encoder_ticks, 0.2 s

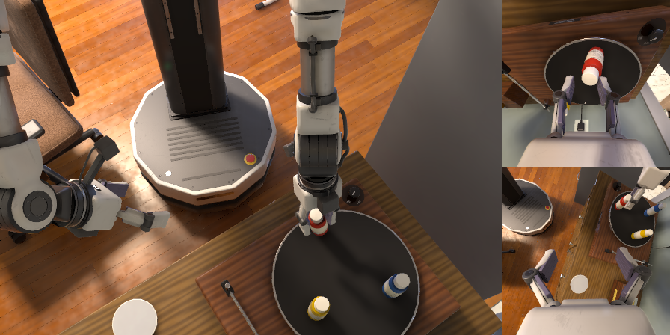R joints 116 0 66 40 -69 23, 644 -118 1116, -19 60 -78, 73 62 29, 96. L joints 112 -9 77 -6 -20 27, 688 182 985, 25 6 -97, -22 98 0, 41. Torso joints 818. Camera 965 -4 1867, -42 9 -90, 20 98 0
3367,2046,2798,2502,1260,2313,96,3321,1943,2928,1983,1821,2355,41,818

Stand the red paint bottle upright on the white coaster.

3362,2046,2789,2500,1257,2317,96,3311,2073,2911,1940,1806,2265,19,818
